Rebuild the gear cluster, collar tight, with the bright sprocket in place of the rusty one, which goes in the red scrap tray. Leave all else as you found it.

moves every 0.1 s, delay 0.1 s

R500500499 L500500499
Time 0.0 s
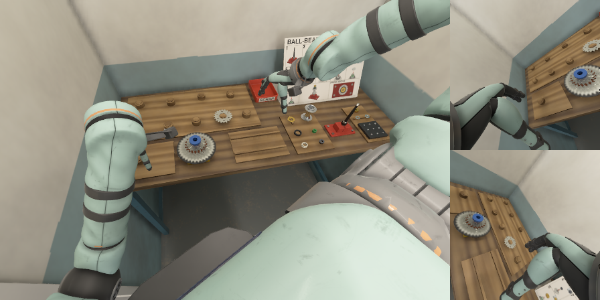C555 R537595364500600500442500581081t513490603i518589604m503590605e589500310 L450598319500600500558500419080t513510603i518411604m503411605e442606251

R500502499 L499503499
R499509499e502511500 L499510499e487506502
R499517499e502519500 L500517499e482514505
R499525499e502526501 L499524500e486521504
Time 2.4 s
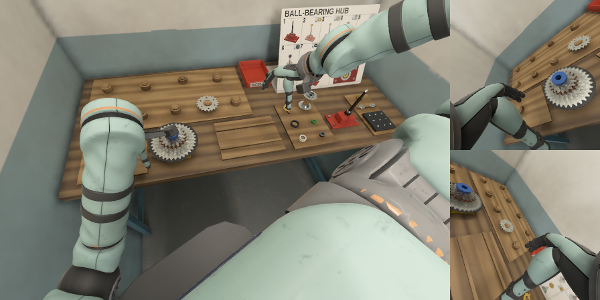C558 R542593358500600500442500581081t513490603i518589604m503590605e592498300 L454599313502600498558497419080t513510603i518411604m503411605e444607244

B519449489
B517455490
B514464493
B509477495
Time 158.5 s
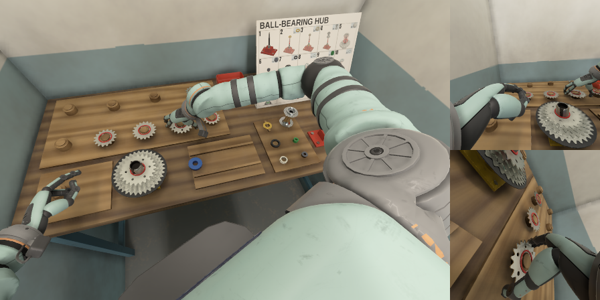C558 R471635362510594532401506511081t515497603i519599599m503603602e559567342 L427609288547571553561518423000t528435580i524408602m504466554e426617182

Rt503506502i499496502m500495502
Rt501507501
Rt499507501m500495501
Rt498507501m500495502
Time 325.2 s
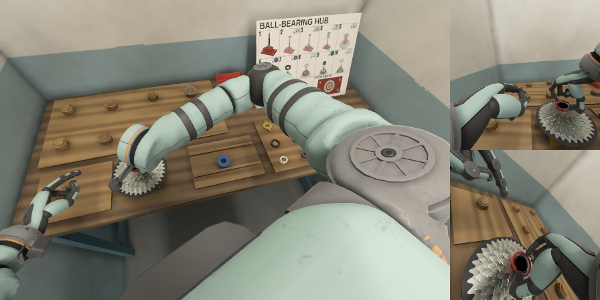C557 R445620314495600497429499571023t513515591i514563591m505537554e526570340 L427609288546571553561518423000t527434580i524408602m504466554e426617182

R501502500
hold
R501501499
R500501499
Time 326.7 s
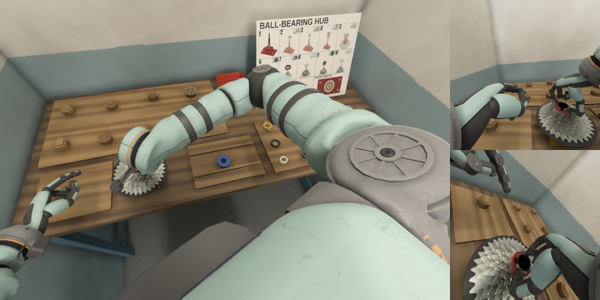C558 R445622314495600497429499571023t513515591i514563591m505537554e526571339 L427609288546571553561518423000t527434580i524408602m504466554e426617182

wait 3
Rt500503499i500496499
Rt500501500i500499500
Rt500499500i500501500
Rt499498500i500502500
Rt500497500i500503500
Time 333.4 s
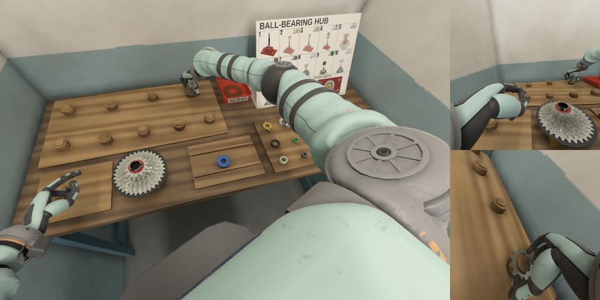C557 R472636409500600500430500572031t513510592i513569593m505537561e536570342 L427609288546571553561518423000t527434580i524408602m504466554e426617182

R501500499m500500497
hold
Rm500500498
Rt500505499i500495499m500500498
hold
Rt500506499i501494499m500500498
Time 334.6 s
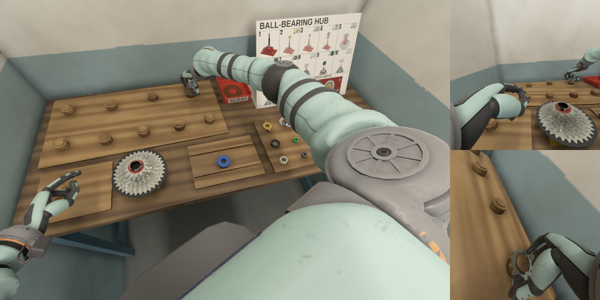C558 R472636409500600500430500572029t513511591i513568592m505537555e537570342 L427609288546571553561518423000t527434580i524408602m504466554e426617182

R500497499
R500496499
R500495499
R501494499
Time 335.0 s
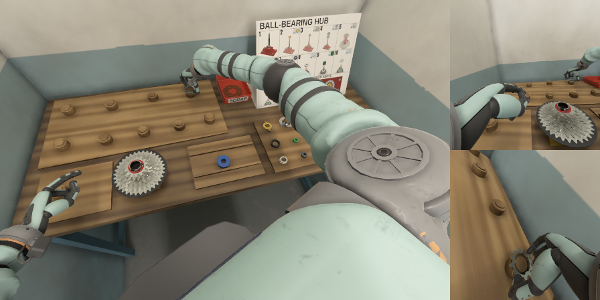C558 R472634409500600500430500572029t513511591i513568592m505538553e537569342 L427609288546571553561518423000t527434580i524408602m504466554e426617182

R501495499
hold
hold
hold
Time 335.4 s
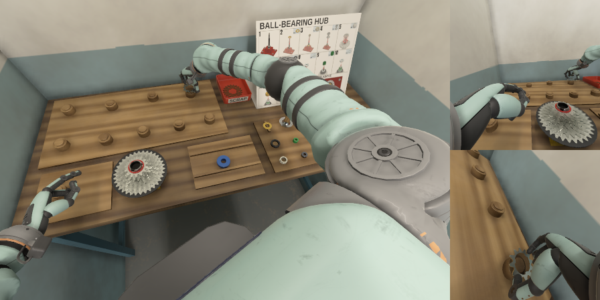C557 R472632409500600500430500572029t513511591i513568592m505538553e538568343 L427609288546571553561518423000t527434580i524408602m504466554e426617182

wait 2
R498497490
R494494479e515489505
R491493467
R489491459
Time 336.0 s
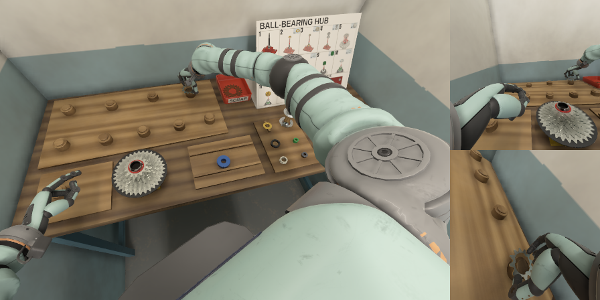C558 R470631404500600500430499572029t513511591i513568592m505538553e541566343 L427609288546571553561518423000t527434580i524408602m504466554e426617182

R488489454
R487489451
R487489451499501499500
R486489451
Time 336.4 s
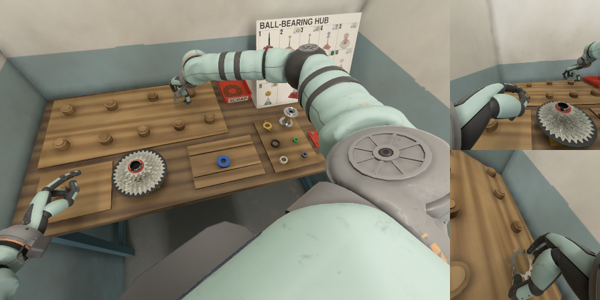C558 R465627385500600501430499572029t513511591i513568592m505538553e548562345 L427609288546571553561518423000t527434580i524408602m504466554e426617182

R486489450
R486489450500500500500
R486489451
R486489451
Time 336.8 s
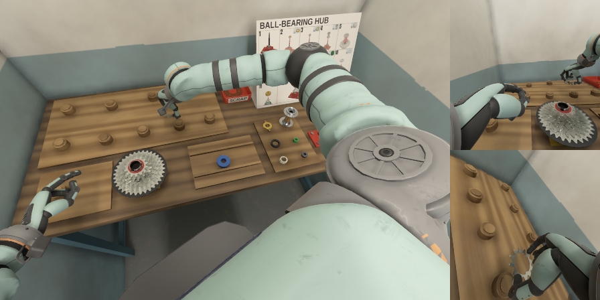C558 R459622364500600501431500573029t513511591i513568592m505538553e548561345 L427609288546571553561518423000t527434580i524408602m504466554e426617182

R487489452
R487489452e478498499
R486491451
R486494451
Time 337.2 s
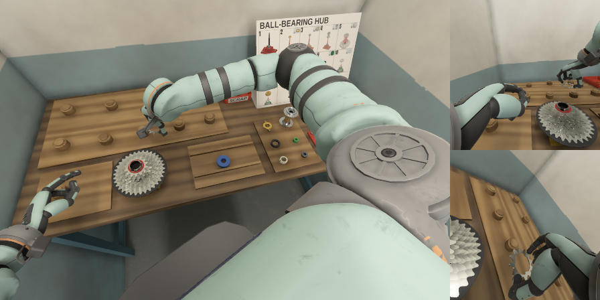C558 R453617342500600501431500573029t513511591i513568592m505538553e541561345 L427609288546571553561518423000t527434580i524408602m504466554e426617182

R487497452
R489499456500501500500
R491502463
R492504471
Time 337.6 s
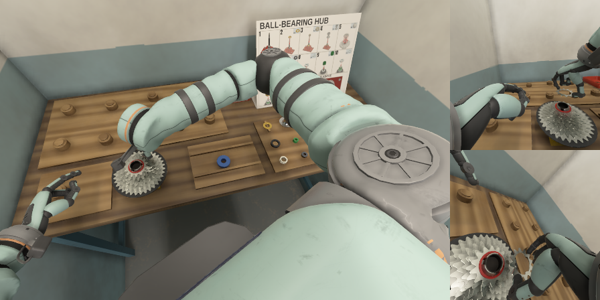C557 R447616322500600501432500573029t513511591i513568592m505538553e528564342 L427609288546571553561518423000t527434580i524408602m504466554e427617182

R496508483
R499510494
R501507498499499500500
hold
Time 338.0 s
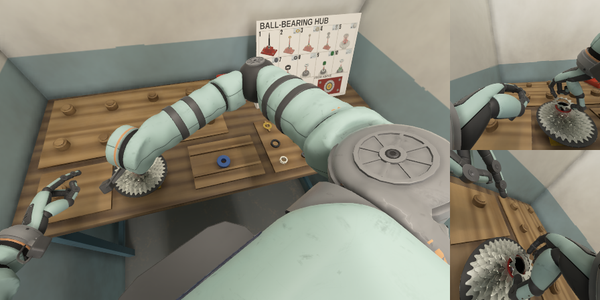C557 R445619314501600501432500573029t513511591i513568592m505538553e522567339 L427609288546571553561518423000t527434580i524408602m504466554e427617182

R501500500500500500500
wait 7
R501500500t501508498
hold
hold
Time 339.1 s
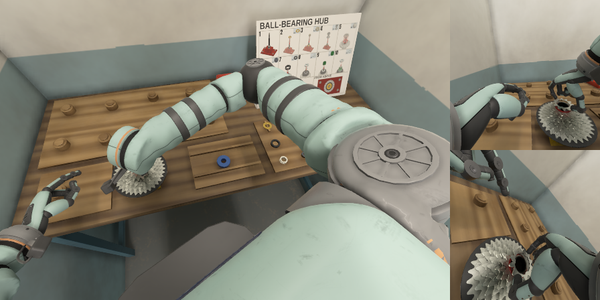C557 R445619314501600500432500573029t513511591i513568592m505538553e522568339 L427609288546571553561518423000t527434580i524408602m504466554e426617182

R501501499
R501502499500501500500
R500502499
R500502500
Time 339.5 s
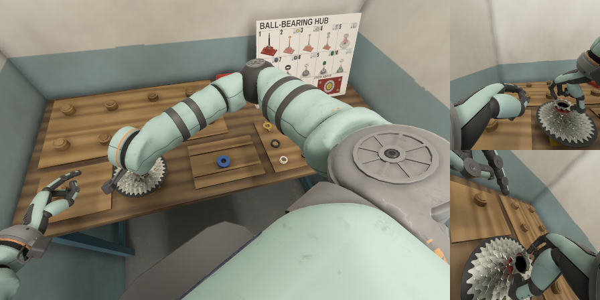C557 R445620314501600500432500573029t513512591i513569592m505538553e522568339 L427609288546571553561518423000t527434580i524408602m504466554e426617182

hold
R501501499
R501501499
R501501499
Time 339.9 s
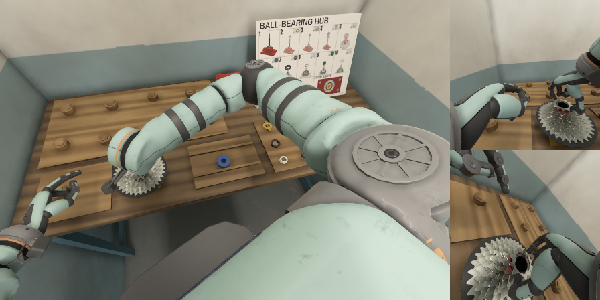C557 R445620314501600500432500574029t513512591i513569592m505538553e522568339 L427609288546571553561518423000t527434580i524408602m504466554e426617182

R501501500
hold
hold
hold
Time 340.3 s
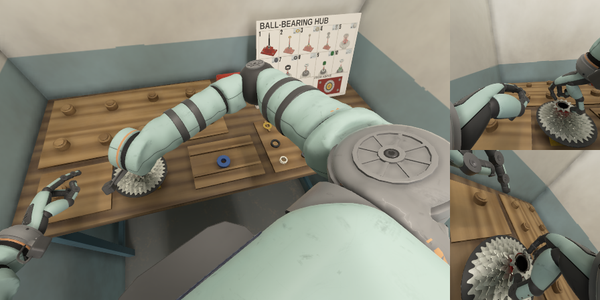C557 R445621314501600500432500574029t514512591i513569592m505538553e522568339 L427609288546571553561518423000t527434580i524408602m504466554e426617182

hold
R501500499501499500500
R501500499501498500500
R501500499
hold
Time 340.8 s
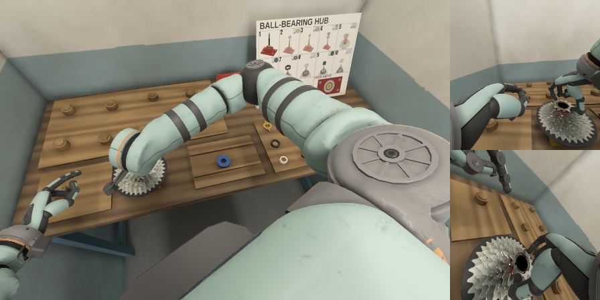C557 R445621314501600501431500573029t514512591i513569592m505538553e522568339 L427609288546571553561518423000t527434580i524408602m504466554e426617182

hold
hold
R501501499
hold
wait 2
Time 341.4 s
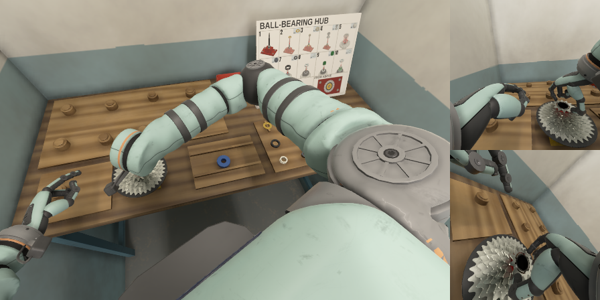C557 R446621314501600501431500572029t514512591i513569592m505538553e523568339 L427609288546571553561518423000t527434580i524408602m504466554e426617182

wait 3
R500501500
R500502500500499500500
hold
hold
R501501499
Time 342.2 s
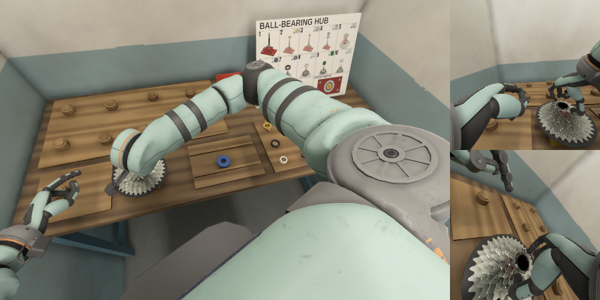C557 R445621314501600501430500572029t514512591i513569592m505538553e523569339 L427609288546571553561518423000t527434580i524408602m504466554e426617182

hold
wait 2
Rt499506498
hold
hold
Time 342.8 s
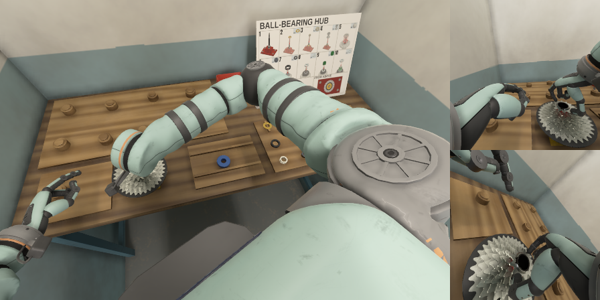C557 R445621314501600501430500572029t513512591i513569592m505538553e523569339 L427609288546571553561518423000t527434580i524408602m504466554e426617182

Rt500503499i501496499
Rt501500500i500499500
Rt500499500i500501500
Rt500498500i500502501
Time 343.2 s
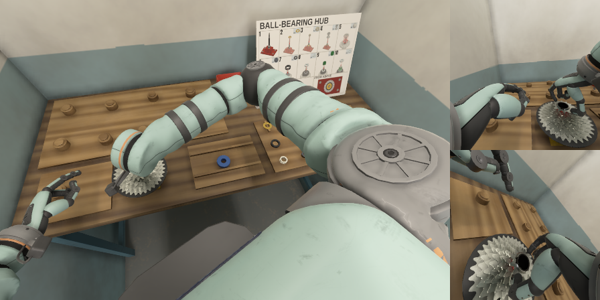C557 R445621314501600501430500572029t513511591i513569592m505538553e523569339 L427609288546571553561518423000t527434580i524408602m504466554e426617182

Rt500497501i500503503
Rt500495504i500505505m500500501
Ri500502503m500499504
Rm500500505
Rm500500505
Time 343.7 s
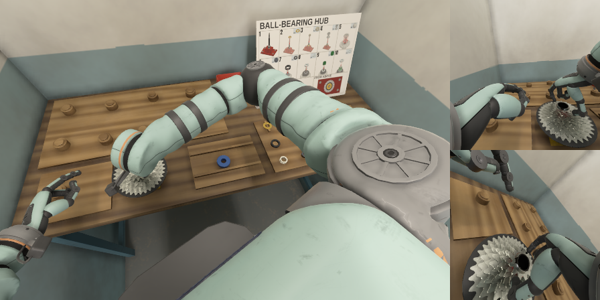C557 R445621314501600501430500572036t513507594i513574596m505537554e523569339 L427609288546571553561518423000t527434580i524408602m504466554e426617182

Rm500500505
R501494500m500499504
R501483500m500499503e498487504
R503480500500496500500
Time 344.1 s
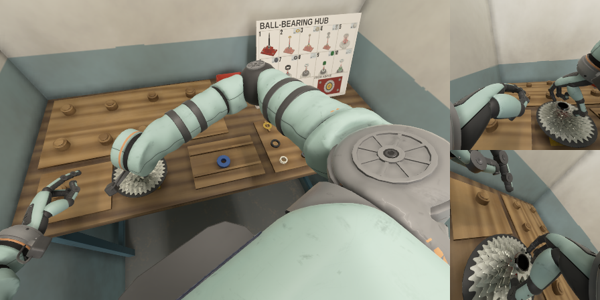C557 R446620314501600501430500572036t513506595i513573596m505537560e523568339 L427609288546571553561518423000t527434580i524408602m504466554e426617182

R509486501499488500500t500500499m500500501
R514493503500481500500
R516498504500478500500
R516499503499477500500
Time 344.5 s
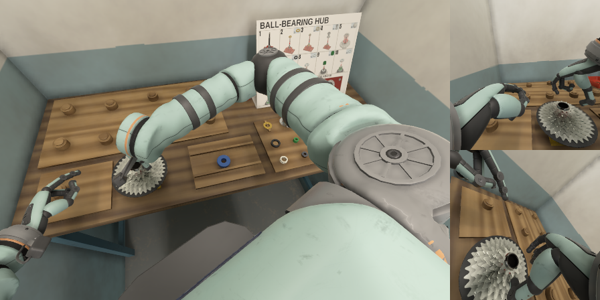C558 R449614315501600501419500559036t513506595i513573596m505536562e529563343 L427609288546571553561518423000t527434580i524408602m504466554e427617182

R516500503499477500500
R516500503500477500500
R516500504500477500500
R516501504500476500500
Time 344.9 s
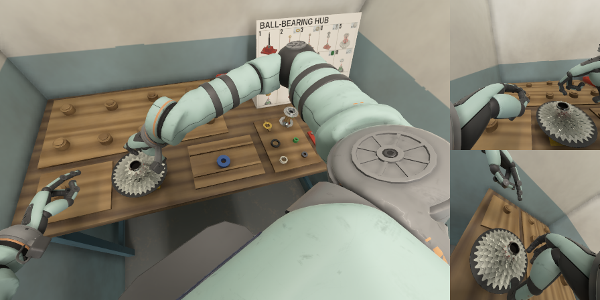C558 R456614316501600501404500528036t513506594i513573596m505536562e543560345 L427609288546571553561518423000t527434580i524408602m504466554e426617182

R517501503500476500500
R517501503499477500500
R516502504499477500500
R522504506500481500500e518485499
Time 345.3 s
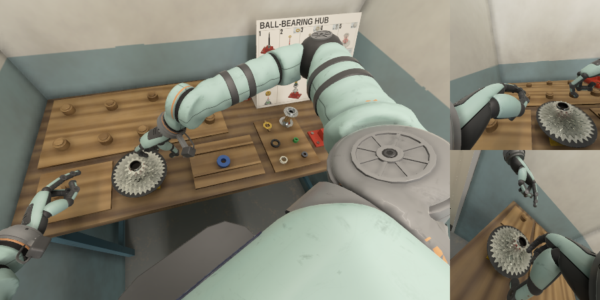C558 R463614318500600500400500492036t513506594i513573596m505536562e553555346 L427609288546571553561518423000t527434580i524408602m504466554e426617182

R533508508500489500500
R542513510500495500500
R547516510
R547517510
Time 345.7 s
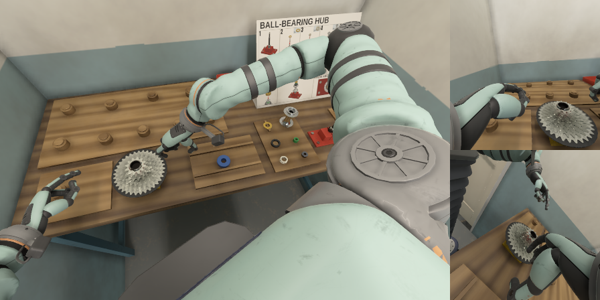C558 R476617322499600500404499473036t513506594i513573596m505536562e566550344 L427609288546571553561518423000t527434580i524408602m504466554e426617182

R546517511
R542515510
R536513509
R528511507
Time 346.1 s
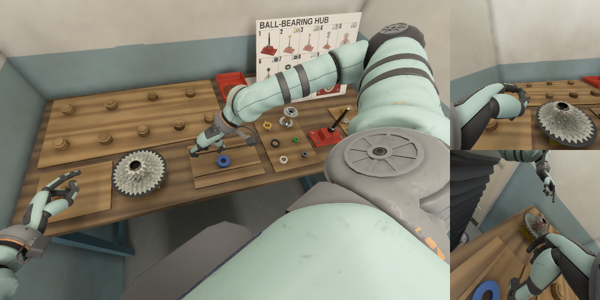C558 R496624327499600500404499473036t513506594i513573596m505536562e582547337 L427608288546571553561518423000t527434580i524408602m504466554e426617182

R520508504
R512504502
hold
hold
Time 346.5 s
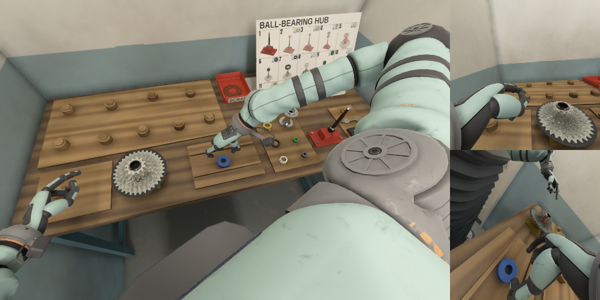C558 R506628329500600500404500473036t513506594i513573596m505536562e588545334 L427608288546571553561518423000t527434580i524408602m504466554e426617182

hold
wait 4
Rt500499501i500501501m500500501
Rt500497505i501505505m499501510
Rt500491509i502510509m499508527
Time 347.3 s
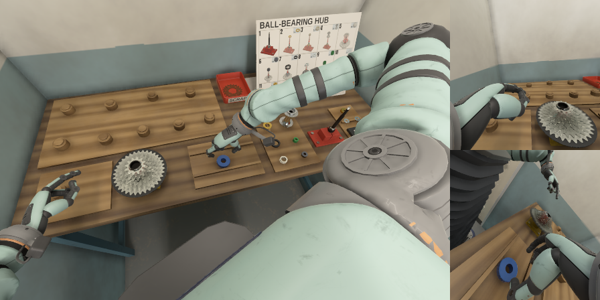C558 R506628329500600500404500473037t513506595i513574596m505536563e588545334 L427608288546571553561518423000t527434580i524408602m504466554e426617182

Rt501487508i504513507m498532540
Rt502487504i504510503m499550533
Rt500492501m499546517
Ri502502500m500525503
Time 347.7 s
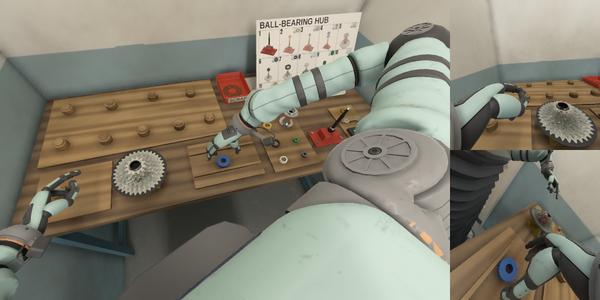C558 R506628329500600500404500473075t514492603i517588604m504571605e588545334 L427608288546571553561518423000t527434580i524408602m504466554e426617182

Rm500511499
Rt499500500
hold
R500503499t499503501i500496501m500496500
